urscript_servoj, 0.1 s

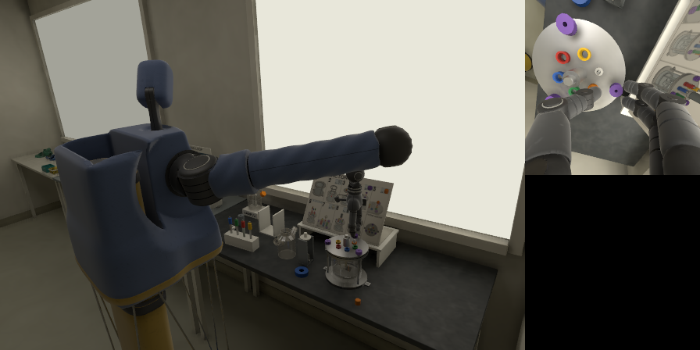R joints 106 51 -119 106 -72 5 118, 733 -365 207, 0 0 -100, 90 43 0, 35, tips 0 -30 177, 15 28 178, -15 28 178. Torso joints 804. Base. Camera -448 -1109 954, 63 71 -33, 73 -68 -6
servoj([1.8542, 0.8865, -2.0717, 1.8531, -1.2571, 0.0853, 2.0622])
rq_move(196)
set_thumb([0.000, -0.030, 0.177])
set_index([0.015, 0.028, 0.178])
set_middle([-0.015, 0.028, 0.178])
set_torso([0.804])
set_base([0.000, 0.000, 0.0000])

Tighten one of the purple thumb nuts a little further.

servoj([1.8892, 0.8851, -2.0892, 1.8816, -1.2610, 0.1050, 1.7548])
rq_move(197)
set_thumb([0.000, -0.029, 0.177])
set_base([0.000, 0.000, 0.0001])
